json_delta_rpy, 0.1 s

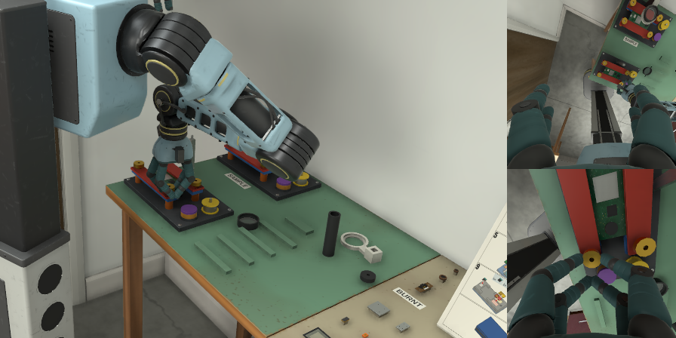R 270 -87 69, 0 0 -100, 83 -56 0, 19, tips 19 -17 130, 19 18 131, -19 5 130, -19 -5 130. L 397 108 438, 0 0 -100, 0 -100 0, 112, tips 19 66 131, 19 -66 131, -19 -66 131, -19 66 131. Base. Camera -736 -825 759, 79 42 -45, 50 -86 8

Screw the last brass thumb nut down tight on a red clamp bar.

{"right": {"position": {"x": -1.9, "y": 3.5, "z": -0.1}, "rotation": {"roll": 0.0, "pitch": 0.1, "yaw": -12.0}, "grip": 0.03}}
